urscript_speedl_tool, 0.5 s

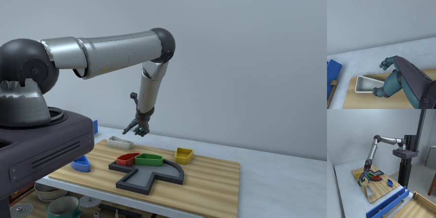R -148 413 1104, -67 70 26, 56 24 79, 65, tips 15 7 124, 24 87 125, 6 87 125, -10 40 66, -21 39 60. Base. Camera 501, 1 25 97, 100 -3 0

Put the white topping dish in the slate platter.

speedl(in_tool([0.014, 0.000, 0.046, 0.00, -0.28, 0.00]), a=5)
rq_move(158)
set_thumb([0.000, 0.031, 0.000])
set_index([0.000, -0.036, 0.000])
set_middle([0.000, -0.035, 0.000])
set_ring([0.000, 0.000, 0.000])
set_little([0.000, 0.000, 0.000])
set_base([0.000, 0.000, 0.000])
